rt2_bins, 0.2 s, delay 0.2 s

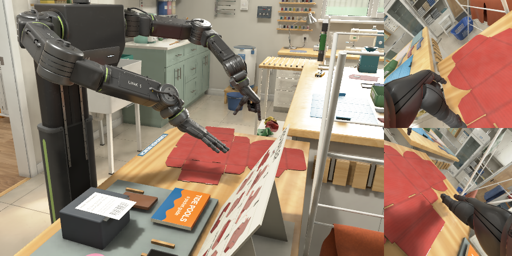R 581 -45 90, 1 1 -100, 87 49 1, 41, tips 58 73 73, 29 121 81, 5 132 82, -19 124 78, -42 104 69. L 567 342 106, -16 -8 -98, -88 -44 18, 61, tips 13 11 103, 13 -89 104, 5 -37 62, -9 -34 56, -18 -33 50. Base. Camera 1118 -887 535, -52 78 -34, 83 56 2

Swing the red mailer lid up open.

0 128 129 96 127 127 130 126 128 128 128 128 128 128 128 128 128 128 128 128 128 128 128 128 128 96 128 128 128 98 128 122 128 128 136 127 128 128 128 128 128 128 128 128 128 128 128 128
